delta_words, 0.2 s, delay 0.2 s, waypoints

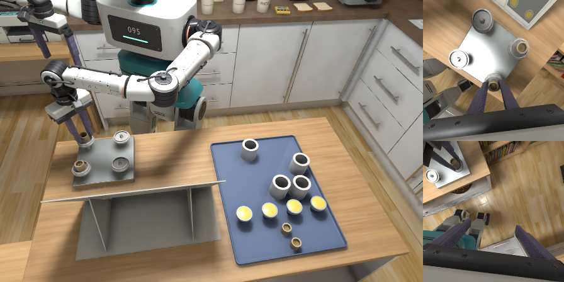R -529 605 916, 0 100 0, -94 0 35, 128. L -415 745 661, 0 100 0, -59 0 -81, 35. Base. Camera 837, 3 75 66, 100 -5 0

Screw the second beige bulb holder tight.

R right 0 L down 1 tipaway 0 close 15 B500500500
